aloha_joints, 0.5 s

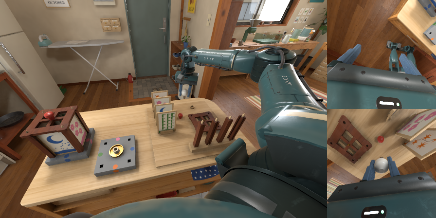R joints 104 63 -112 73 -81 84 -121, 502 -474 155, -1 -1 -100, 78 63 -1, 33. L joints -5 116 23 109 120 -97 27, 352 385 342, 0 0 -100, 0 -100 0, 110. Torso joints 389. Base. Head -35 40. Camera 99 -49 527, 63 -44 -64, -57 -82 0
[-0.085, 2.018, 0.407, 1.902, 2.096, -1.694, 0.477, 1.00, 1.819, 1.096, -1.952, 1.272, -1.420, 1.461, -2.107, 0.30, 0.389, 0.000, 0.000, 0.000, -0.610, 0.697]

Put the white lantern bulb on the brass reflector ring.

[-0.085, 2.016, 0.406, 1.903, 2.094, -1.692, 0.478, 1.00, 1.884, 0.973, -1.858, 1.550, -1.395, 1.556, -2.222, 0.26, 0.390, 0.000, 0.000, 0.000, -0.609, 0.697]
